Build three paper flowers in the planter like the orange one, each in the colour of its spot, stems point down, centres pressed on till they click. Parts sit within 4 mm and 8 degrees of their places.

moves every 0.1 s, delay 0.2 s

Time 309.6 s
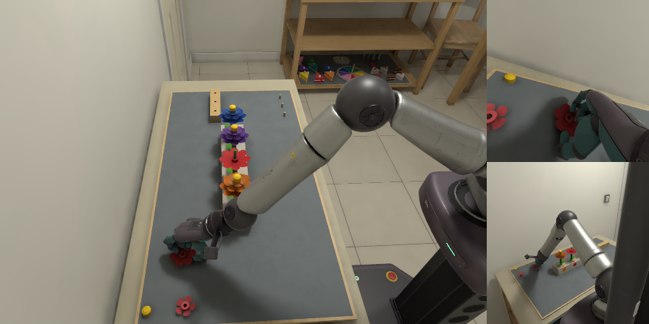C546 R467703357485598487406490532025t516519607i516575608m507543574r490540566l478539560e556587370

hold
hold
Rt501505500i501495500
hold
Ri501495500
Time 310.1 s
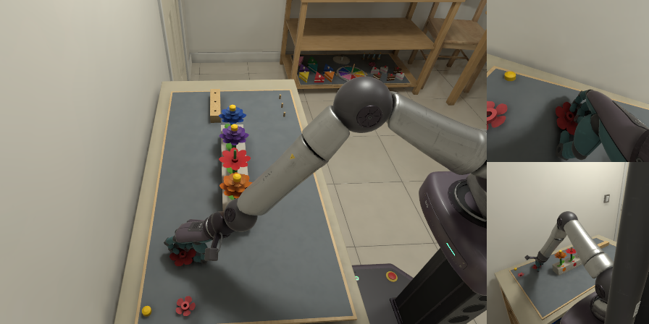C546 R467704357485598486406490532024t516519606i516574608m507543574r490540566l478539560e556588371

Rt500498500i500499499
Rt499500500i500497499m500500498r500500498l501500499
Rm500500497r500500497l501500497
R501499500t499503499i500497499m500500497
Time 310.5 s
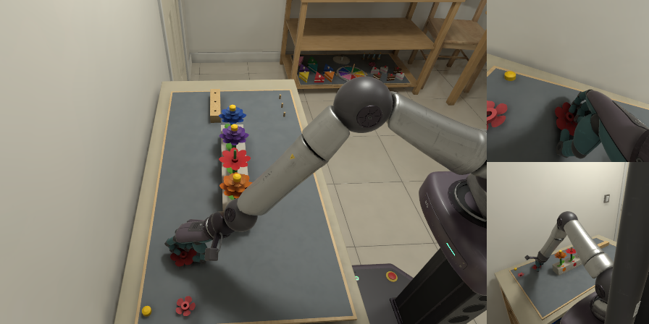C546 R467704357485598486406490532021t517521606i517571607m507543574r490540566l479539559e556588371

Rt500503499i500497499m500500497r500500497l500500497
Rm500500497r500500497l500500498
Rm500500497l500500498
Rt500502500i501496499m500500497r500501498l500501498
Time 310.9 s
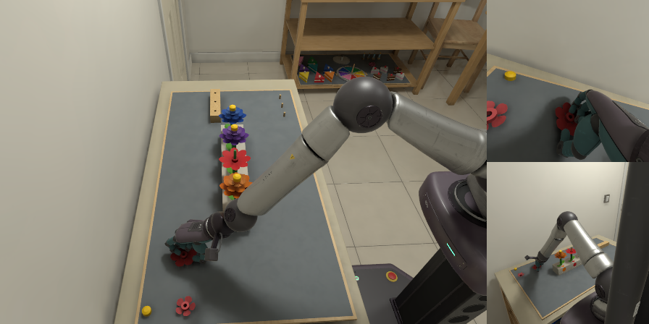C546 R467704357485598486406490532019t517522606i517570607m507544570r490540562l479539556e556588371

R501498501
R501497501
R501495501
R501492500t500503499i500496499m500501499r500501499
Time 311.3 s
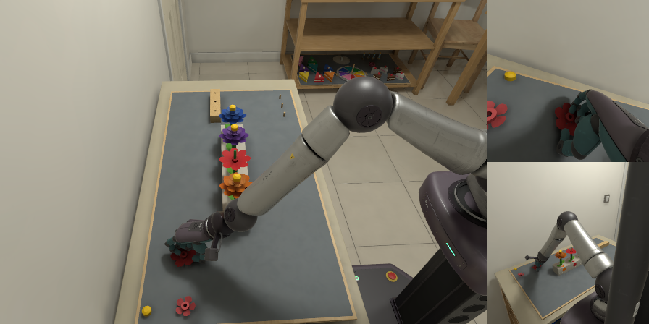C546 R467704357485598486406490532019t517523606i517569607m507544567r490541560l478540554e556588371

R501483500
R502473501e508479484
R503461504e513470475
R505453508500501500500
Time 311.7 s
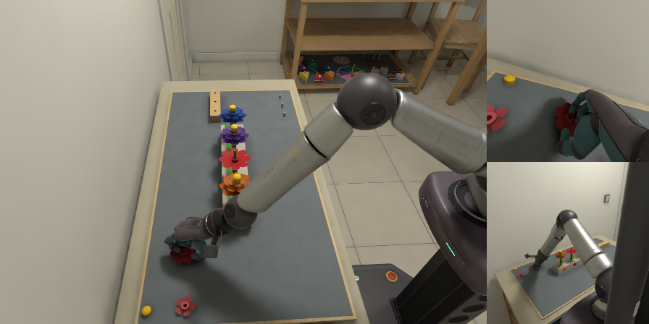C546 R466700357485598486406490532018t517523607i517569607m507544566r490542559l478540554e557585370

R507447513500502500500
R510444519500503500500
R514444527500504500500e525473450
R517448534500505500500e524475472
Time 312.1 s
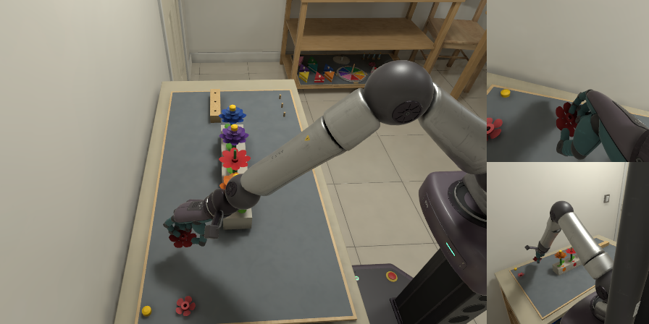C546 R468681361485598487406490533018t517523607i517569607m507545566r490542559l478540554e565571352

R521456543501506500500
R522463547501506500500
R524469550500507500500
R525475553500507500500
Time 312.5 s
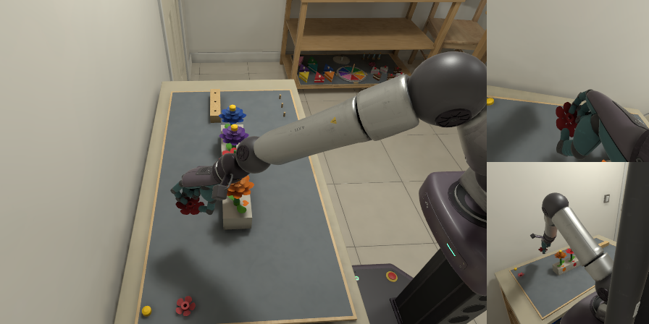C546 R474665373484598488408490539019t517523607i517569607m507545566r490542559l478540554e572563346

R526481555500508500500
R527486557500508500500e510488523
R527491556500508500500e508490526
R527494556500507500500e507492527
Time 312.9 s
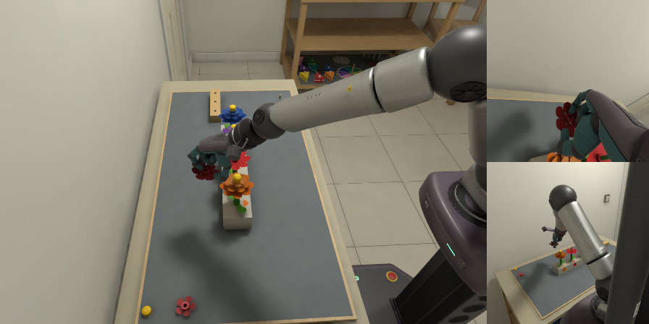C546 R483656395482598490413489548019t517523607i517569608m507545566r490542559l478540554e578555353

R525498552500507500500e505495525
R523501547500506499500e503498523
R518502536500505500500e501499519
R513502526501504500500e500500514
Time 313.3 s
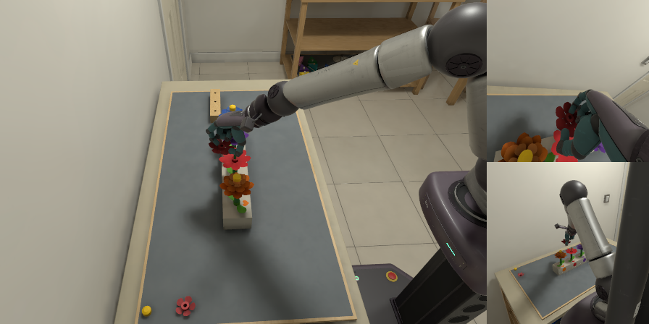C546 R491654412482598491417490555019t517523607i517569608m507545566r490542559l478540554e580553360

R508502517
R506503512
R504502508500501500500
R503501504
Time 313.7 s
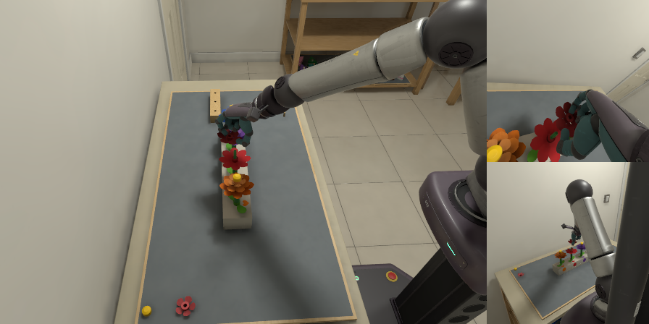C546 R496656422482598492420489559019t517523607i517569608m507545566r490542559l478540554e581553367

R502500502
R502500501
hold
hold
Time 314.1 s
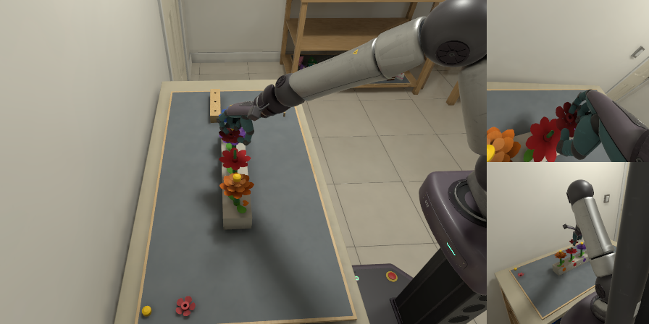C546 R496656423481598492420490559019t517523607i517569608m507545566r490542559l478540554e581553368

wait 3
R504502493501500498500
R506505485501499495500
R508507480502498493500
R508507480502499493500
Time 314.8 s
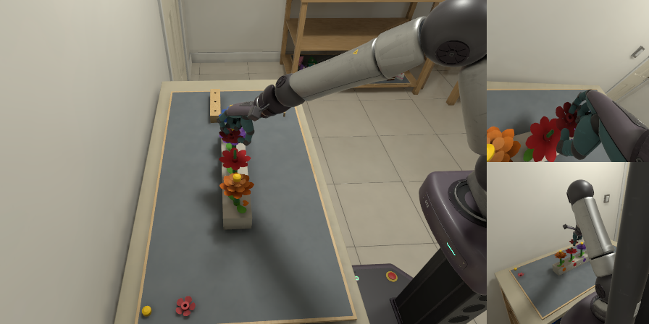C546 R497657422483598493420490559019t517523607i517569608m507545566r490542559l478540554e580553365

R506506486502499495500
R504504492501499497500
hold
hold
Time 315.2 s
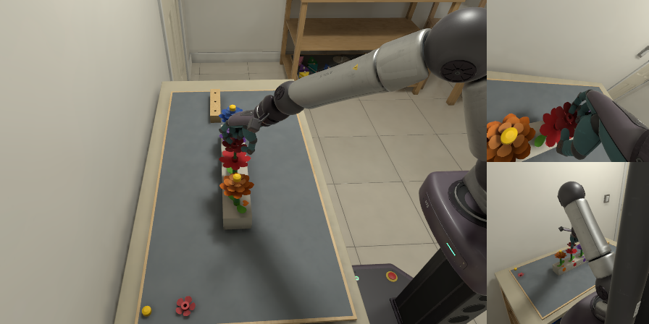C546 R499659415490599495418495557019t517523607i517569608m507545566r490542559l478540554e579554358

R501500500
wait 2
R501500500
R502502500
R502504500
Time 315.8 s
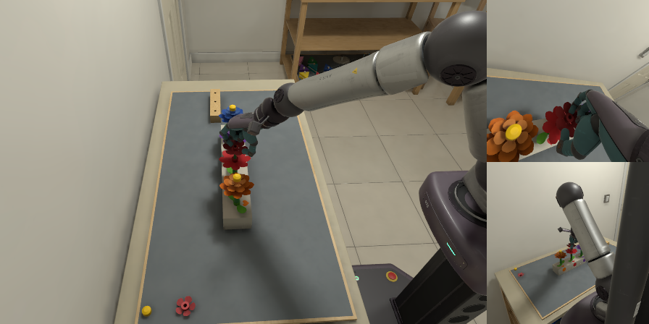C546 R500660415491599495418496557019t517523607i517569608m507545566r490542559l478540554e579554357

R502505501
R501506501
R501506500
R501506500
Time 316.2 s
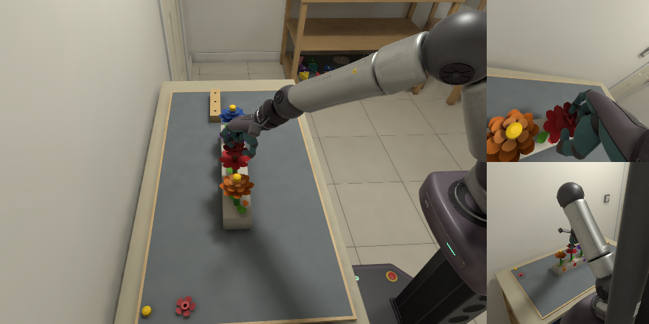C546 R500661415491599495418496557019t517523607i517569608m507545566r490542559l478540554e579555358

R501506500
R501506500
R501506500
R502506501
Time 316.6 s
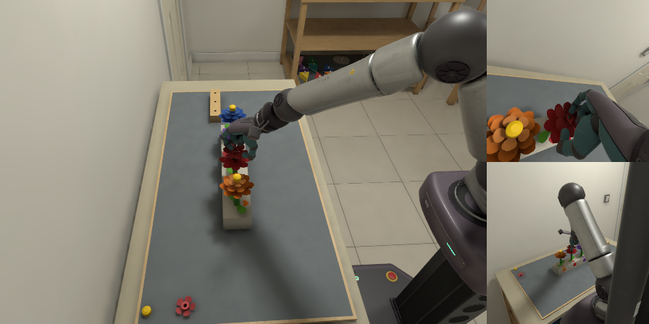C546 R500664415491599495418496557019t517523607i517569608m507545566r490542559l478540554e578555361

R502507501
R501507500
R501506500
R501506500
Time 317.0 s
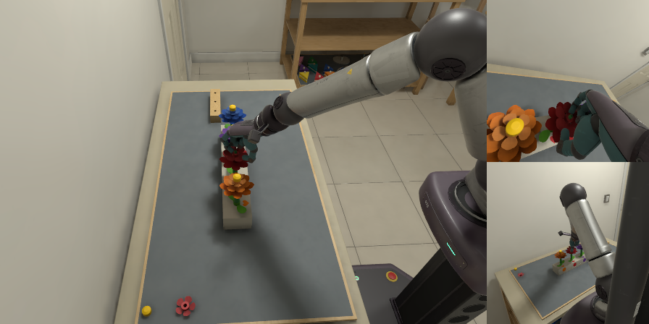C546 R500667415491599495418496557019t517523607i517569608m507545566r490542559l478540554e577556363

R501504500
hold
R501500501
hold
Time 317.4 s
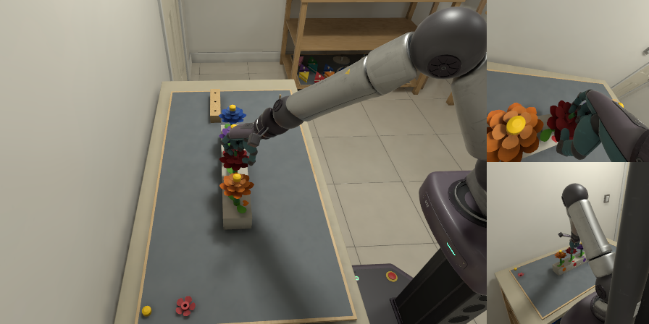C546 R500669415491599495418496557019t517523607i517569608m507545566r490542559l478540554e577556365

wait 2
Rt500502499i501497499m500499501
Rt500500499i500500499m500499504r500499503l500500502
Rt499498499i499503500m500499507r500499505l500500503
Ri499504500m500500506r500500504l500499503
Rt499498500i499504501m500500504r499500503l500500503
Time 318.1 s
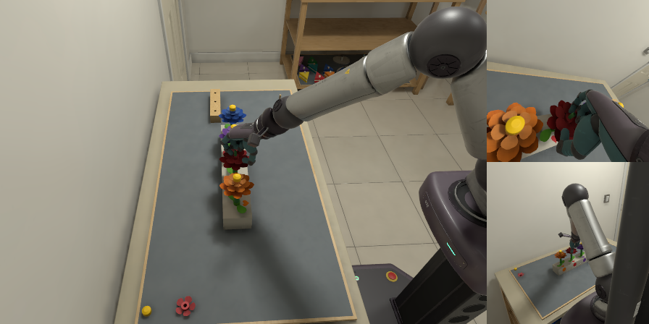C546 R500669415491599495418496557018t517523607i517569607m507544567r490542560l478540554e577556365

Rt500499500i500502500r500500502
R501499500l500500502
Rr500499501
R501496500r500499501
